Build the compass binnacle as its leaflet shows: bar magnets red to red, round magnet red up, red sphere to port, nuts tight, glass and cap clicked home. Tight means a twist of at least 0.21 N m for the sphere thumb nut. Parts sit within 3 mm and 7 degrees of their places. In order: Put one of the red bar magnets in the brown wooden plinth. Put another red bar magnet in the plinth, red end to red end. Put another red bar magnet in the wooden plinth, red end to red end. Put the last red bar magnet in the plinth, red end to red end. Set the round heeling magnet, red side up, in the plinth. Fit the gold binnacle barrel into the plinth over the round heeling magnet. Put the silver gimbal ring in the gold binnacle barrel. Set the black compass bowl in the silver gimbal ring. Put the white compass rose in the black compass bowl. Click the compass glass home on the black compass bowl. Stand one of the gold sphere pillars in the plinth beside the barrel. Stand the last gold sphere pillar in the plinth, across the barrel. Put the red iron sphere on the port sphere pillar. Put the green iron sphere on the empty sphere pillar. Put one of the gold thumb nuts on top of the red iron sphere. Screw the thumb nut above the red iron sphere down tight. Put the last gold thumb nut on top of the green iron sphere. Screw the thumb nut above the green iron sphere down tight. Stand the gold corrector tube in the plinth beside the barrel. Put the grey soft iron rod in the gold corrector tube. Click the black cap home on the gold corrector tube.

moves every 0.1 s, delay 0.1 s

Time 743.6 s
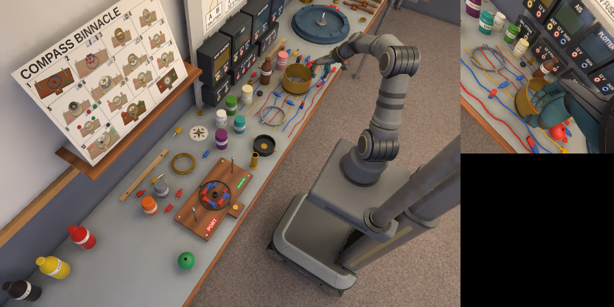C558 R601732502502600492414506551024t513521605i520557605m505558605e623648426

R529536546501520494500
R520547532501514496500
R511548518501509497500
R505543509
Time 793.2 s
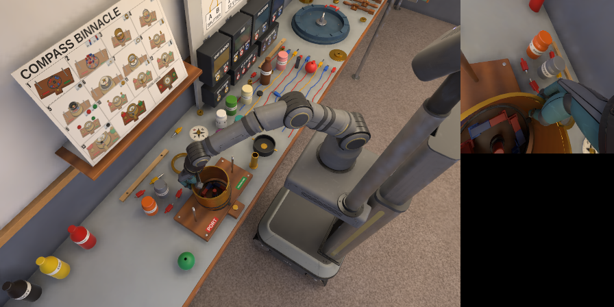C558 R471749375539592494410540515000t512533603i519543604m505543605e548670397

hold
Rt502530482i496484491m498478483
hold
hold
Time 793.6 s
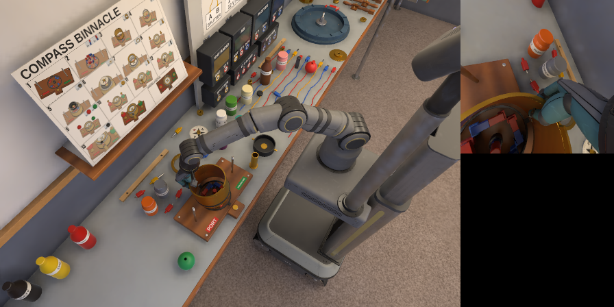C558 R470749375544589493412545514000t512533603i519543604m505543605e546674398

R501498500499501499500
R502500500499502499500
R502502501500503498500
R502504501
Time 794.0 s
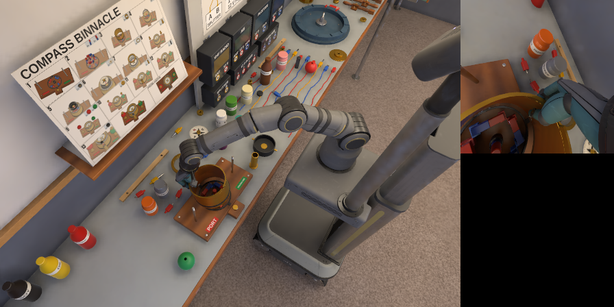C558 R470749375544589493412545515000t512533603i519543604m505543605e546674398

R501504501
R501504501
R501504501499500499500
R502502502
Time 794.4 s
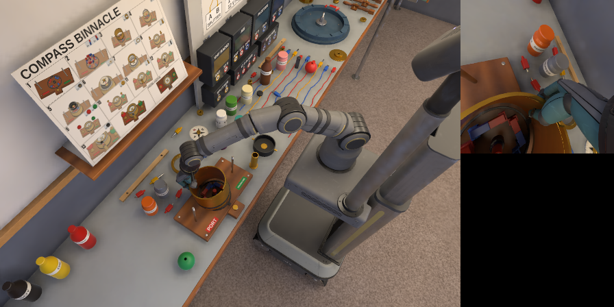C558 R470751375545589492412545517000t512533603i519543604m505543605e546674397

R502501503
R503499505
R504499505
R505499503500500499500
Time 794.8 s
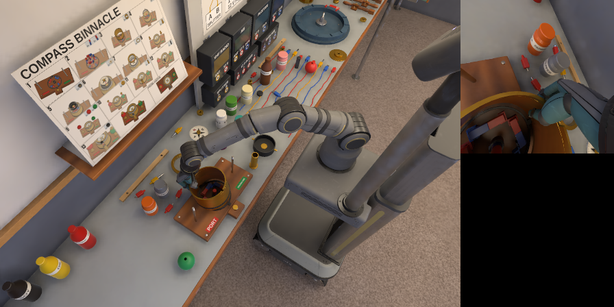C558 R471752376544589492412545517000t512533603i519543604m505543604e546674398

R506498500500500501500
R508497499501500503500
R509496499502500507500
R508496500502501509500
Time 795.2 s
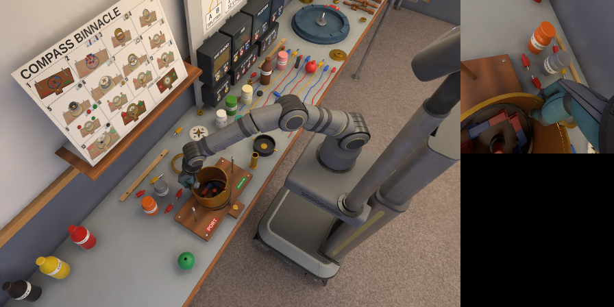C558 R472753376542590493411543517000t512533603i519543604m505544605e547672398

R507496500503501510500
R506497500502501509500
R504498500502501507500
R503498500501501505500
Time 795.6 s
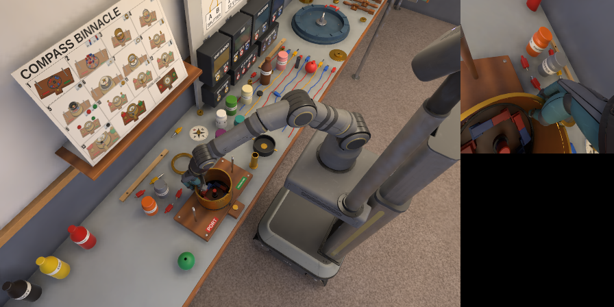C558 R473753375531595495407532519000t512533603i519543604m505544605e552665396

hold
hold
R501498501500500499500
hold
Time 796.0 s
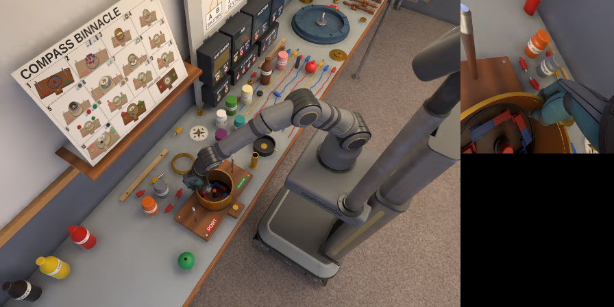C558 R474753375526597496405526520000t512533603i519543604m505543604e554663395

hold
R501500501500500500500t501518492i498491496m499487492
Rt500502500i500499500m500499500
R501500501500500500500t500499500i500501500m500501500
Rt500499500i500501500m500502500
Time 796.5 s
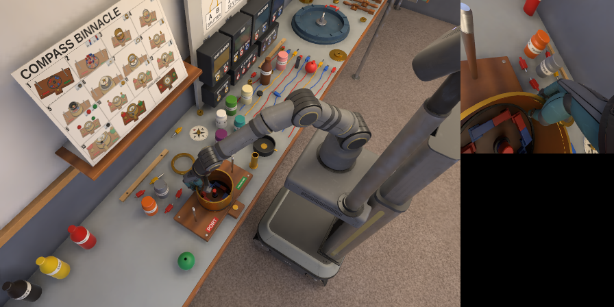C558 R474753375525597496405525520000t512532604i520544605m505544605e554663395

Rt499498499i500502499m500503499
Rt499498500i500502500m500503500
Rt500491500i500509500m500509500
Rt501484501i500516501m500514501
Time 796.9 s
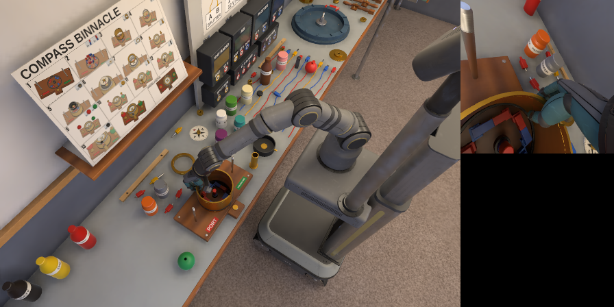C558 R474753375526597496405526520004t512530603i520546605m505547604e554663395

Rt501476500i500519501m500518501
Rt501480500i500520500m500519500
Rt500482500i500519500m500519500
Rt500488500i500515500m500516500
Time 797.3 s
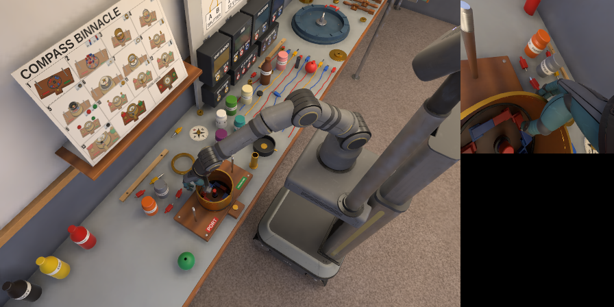C558 R474753375526597496405526520048t513507604i520568606m505568605e554663395

Rt500493500
Rt500497500
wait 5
R500499501
hold
hold
R500495501
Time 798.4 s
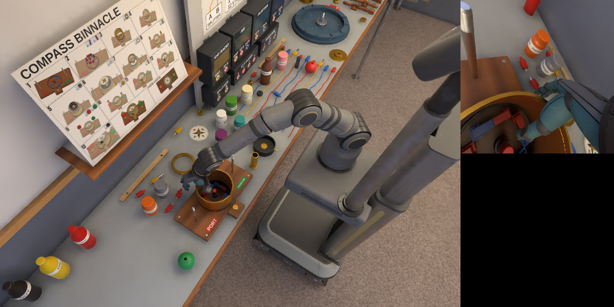C558 R474753375526597496405526520070t512498604i520580606m505580605e554663395

R501487501
R501476501
R501467501
R502459504
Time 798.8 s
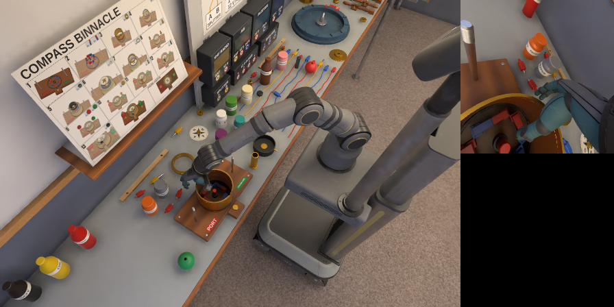C558 R474748375526597496405526520070t512498604i520580606m505581605e555662395

R506455511500498501500
R514458524500495502500
R523470542501491503500
R531483556501489504500
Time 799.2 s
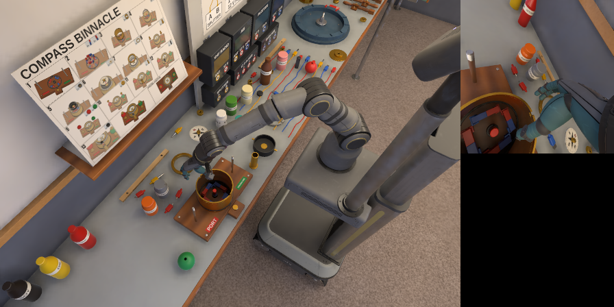C558 R476735380524597497404524517070t512498604i520580606m505581605e560656398

R536493564500487504500
R538498567500487504500
R538501567500487505500
R536502565500487505500
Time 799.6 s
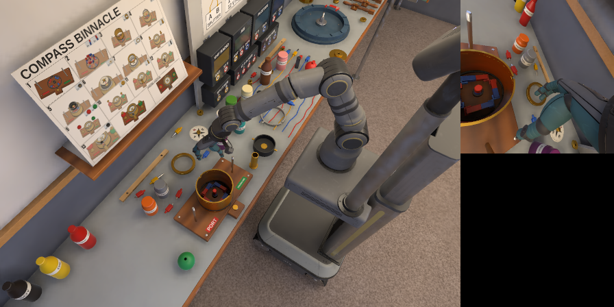C558 R487732400519598500402519503070t512498604i520580606m505581605e572646407

R534502561500488504500
R529501554500489503500
R525501545500491503500
R519501534500493502500
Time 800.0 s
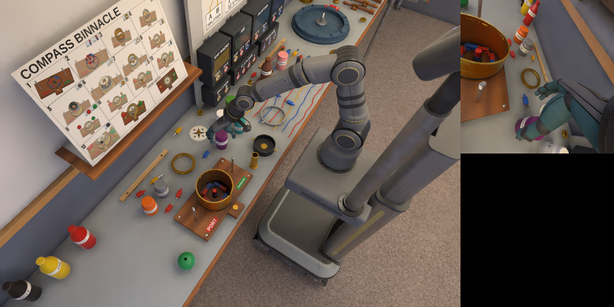C558 R497733419514599502402514490070t512498604i520580606m505581605e582643414

R511500521
R505500510
hold
hold
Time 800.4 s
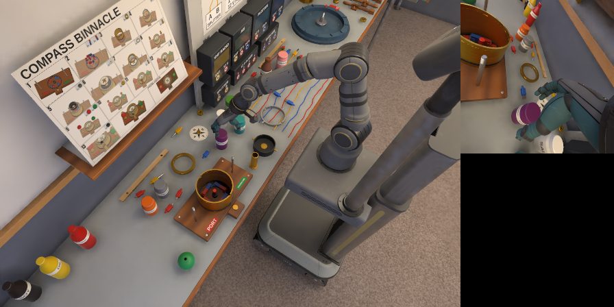C558 R501733425513599502402513485070t512498604i520580606m505581605e585642417

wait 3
R499500501
R499501501
hold
hold
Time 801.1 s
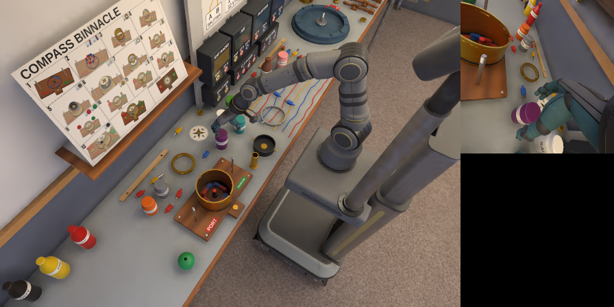C558 R501734426513599503402513485070t512498604i520580606m505581605e585642417

hold
hold
B492497500
B478492500
B464486500
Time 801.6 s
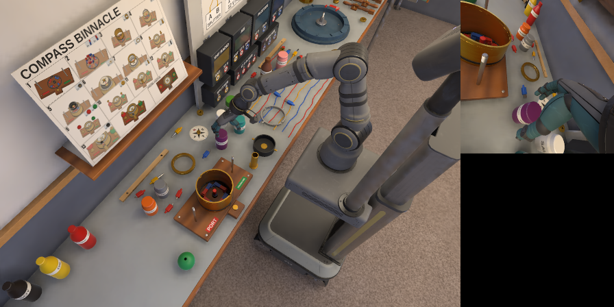C558 R502734425513599502402513485070t512498604i520580606m505581605e586642417

B457483500
B456483500
B463485500
B476490500
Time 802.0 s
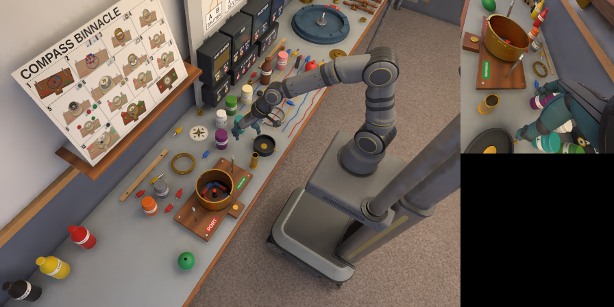C558 R522734421513599503402513485070t512498604i520580606m505581605e604642413

hold
hold
hold
hold
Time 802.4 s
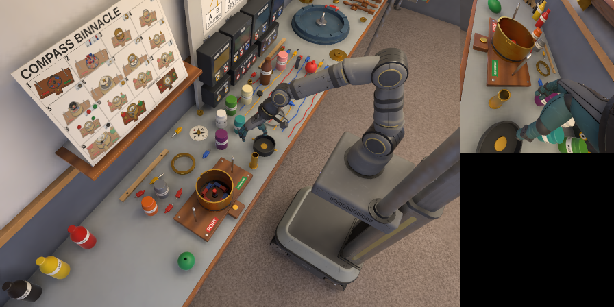C558 R526734420513599502402513485070t512498604i520580606m505581605e610642412

hold
hold
R506504511500498501500
R512508523500495502500
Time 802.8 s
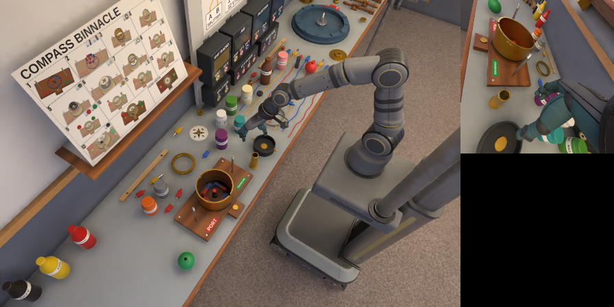C558 R526734420513599503402513485070t512498604i520580606m505581605e610642412

R520514536499493502500
R524518546499491503500
R529521555499489504500
R533524562498487505500
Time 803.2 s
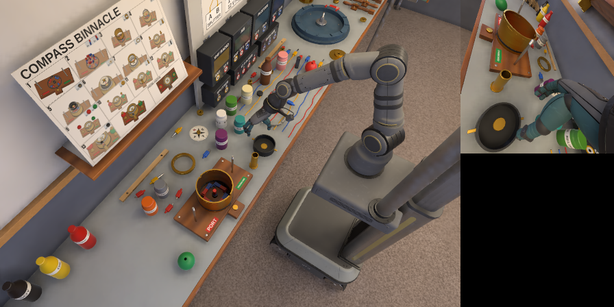C558 R532738432510599503403510478070t512498604i520580606m505581605e612643417

R535525566498486505500
R536525566498486505500
R534524563499487504500
R532523558499488504500
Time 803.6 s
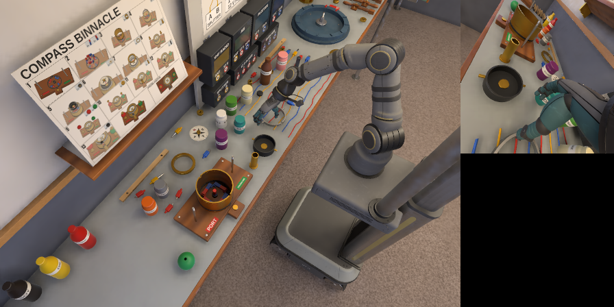C558 R543746452504600501407504463070t512498604i520580606m505581605e615648431

R527520549499490503500
R522516540499492503500
R514510526499495502500
R508505514
